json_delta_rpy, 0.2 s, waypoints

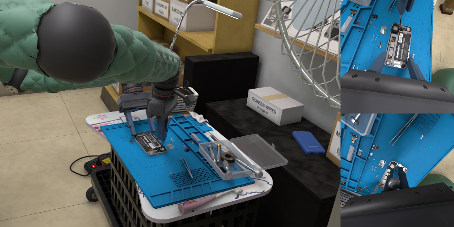R 777 -3 68, 1 0 -100, -46 -89 -1, 10. L 729 104 24, 22 -64 -74, -94 -33 1, 57. Base. Camera 644 -1005 618, 14 89 -43, 99 -12 6

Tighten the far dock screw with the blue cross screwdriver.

{"right": {"position": {"x": -0.4, "y": -1.1, "z": -1.5}, "rotation": {"roll": 0.1, "pitch": 0.5, "yaw": -19.0}, "grip": 0.00}, "left": {"position": {"x": 0.0, "y": -0.2, "z": -2.4}, "rotation": {"roll": 0.2, "pitch": 0.0, "yaw": 0.1}, "grip": 0.52}, "base": {"forward": -0.3, "left": 0.0, "turn_left": 0.0}}
